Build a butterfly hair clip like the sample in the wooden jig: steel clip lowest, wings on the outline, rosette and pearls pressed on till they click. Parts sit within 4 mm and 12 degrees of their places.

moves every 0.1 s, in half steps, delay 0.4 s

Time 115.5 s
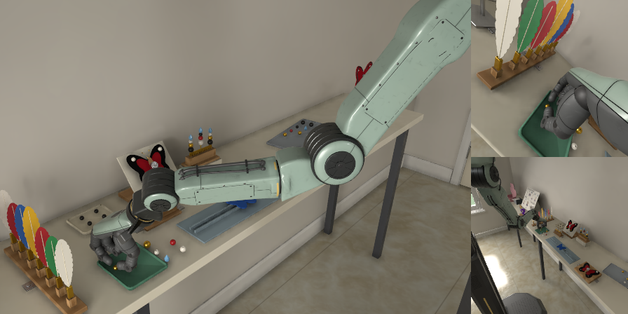C526 R438667449500600500413500550005t522539628i524574631m508552590r487548579e550591444

hold
Rt500502500i500498500
Rt500505500i500495500
hold
Rt500504500i501495500
Rt500498500i500499500
Rt500500499i500498498m500500498r500500499
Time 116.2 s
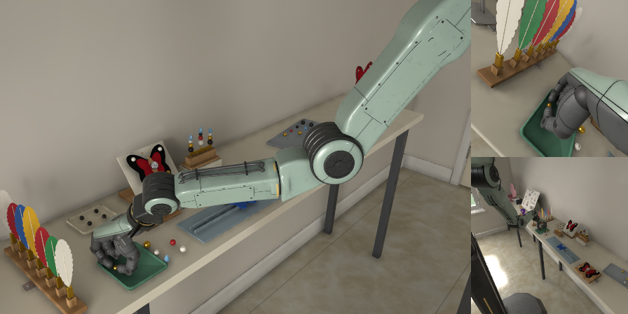C526 R438669449500600500413500550005t522539628i524573631m508552590r487548579e550590444

Rm500499496r500500497
Rt500503499i500498499r500500496
Rm500500496r500500496
Rm500500497r500500497
Rt501502499m500500497r500501497
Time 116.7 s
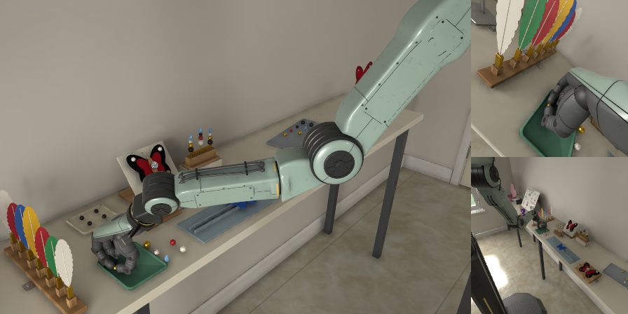C526 R438669449500600500413500550000t522542629i524569631m508553589r487548579e550590444

R500498500m500501497
R500490500
R501478502i500498500
R506458505
R514440512
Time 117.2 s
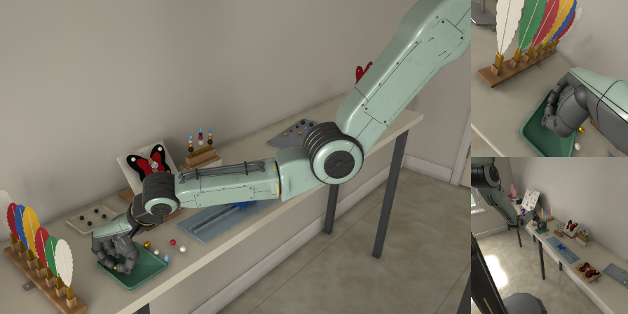C526 R438669449500600500413500550000t522543628i525568630m508552583r487549574e550590444

R527438525t500503499
R543448541500498500500
R560466558
R574484570499496498500
R579496574500496497500
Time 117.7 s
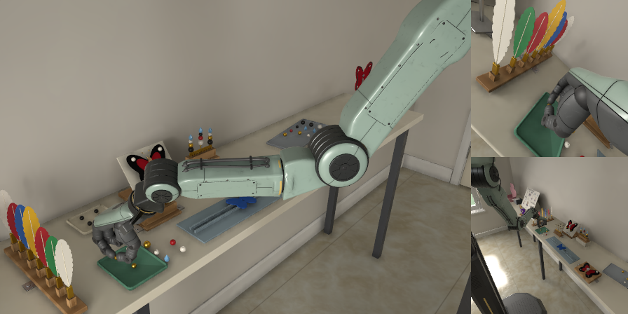C526 R439660450499600500413500550000t523543628i524568631m508553581r487549573e554592445

R577500575502498499500
R579502574500498500500
R579502574500496500500
R579502574
R578500573502498499500
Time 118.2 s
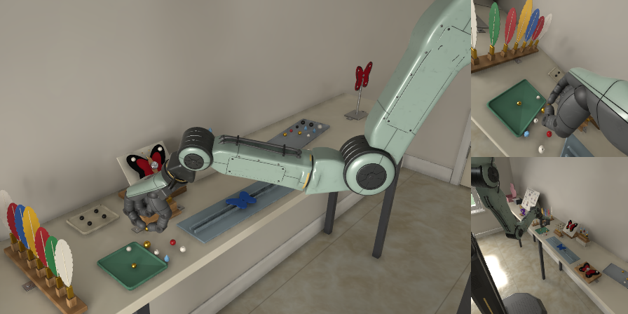C526 R456652466499600499412500547000t522543628i524568631m508553581r487549572e571600450

R578500573500498497500
R576502574500496497500
R576502574
R578502573500498500500
R579502574500498500500
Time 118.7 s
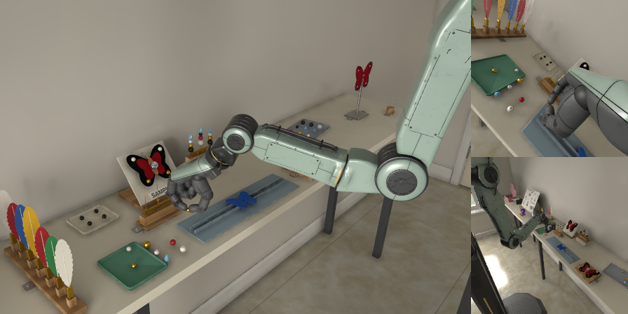C526 R478652486499600499411499545000t522543628i524568631m508553581r487549572e590604451

R579502574502498499500
R578500573502498499500
R576500574502496499500
R576502574
R576502574500498497500
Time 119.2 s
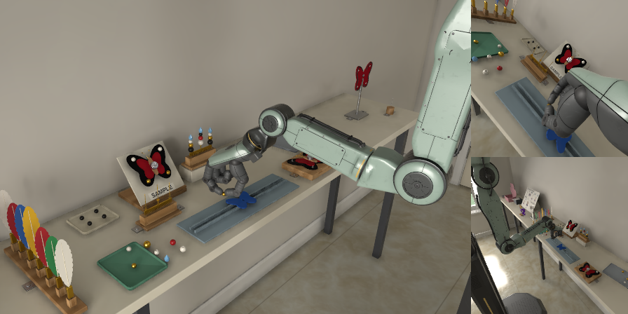C526 R498652504499600499409499543000t522543628i524568631m508553581r487549572e600605449

R578500573500498497500
R576500574502496499500i501497498
R576502574
R576502574500498497500
R579500574500498497500
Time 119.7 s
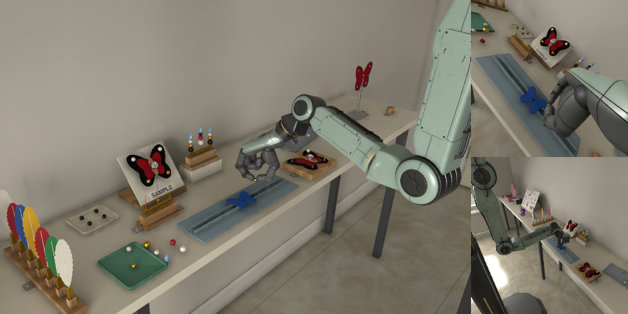C526 R519652524499600499408499540000t522543628i524568631m508553581r487549572e601605449

R579500574500498497500
R576502574500496497500
R575504572
R570508565499498498500
R559514556499498498500
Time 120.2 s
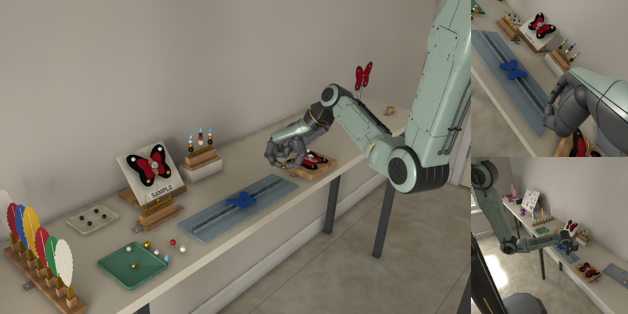C526 R543652546499600500407499537000t522543628i525568631m508553581r487549572e599604458

R545522544502498499500
R531528530
R516528516
R505522504
R500512500t501502500i500498499
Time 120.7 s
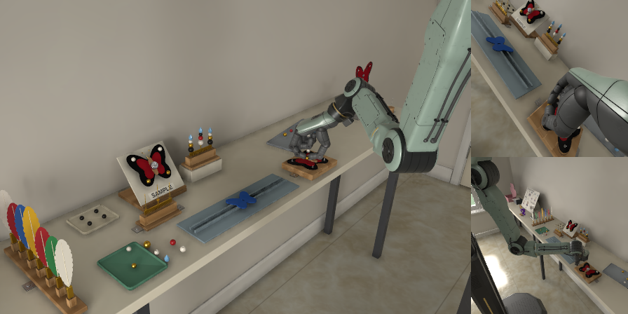C526 R563654564499600499406499534000t522543628i525568631m508553581r487549572e600601474

Rm500500501
Rt501502499
hold
hold
R500502497
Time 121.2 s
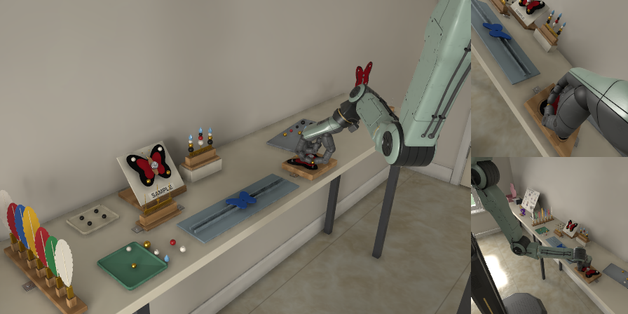C526 R568661569499600499406499534000t522543629i525568631m508553581r487549572e601600478

R500504497500500497500
hold
R500502500
R500506500
R500510500
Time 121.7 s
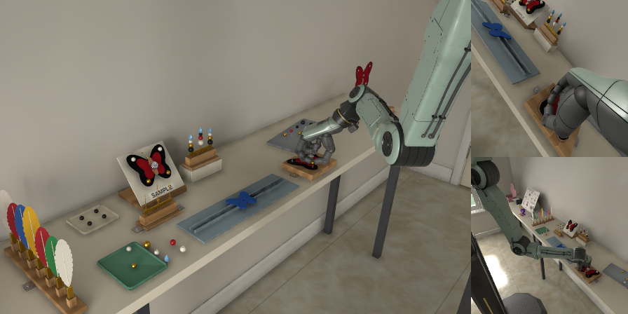C526 R568661568499600500406499534000t523543629i525568631m508553582r487549572e601600477

R500510500
R500510500
hold
hold
hold
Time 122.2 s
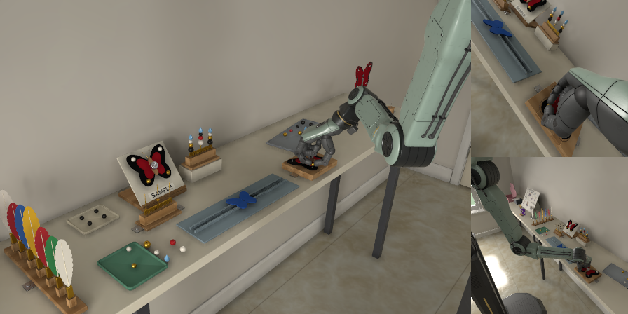C526 R568663568501600500406501534000t523543629i525568631m508553582r487549572e601600477

Rt500501500i500499500
Rt500499500i500501500
hold
Rt500498500i500502500
hold
Rt500498500i500502500
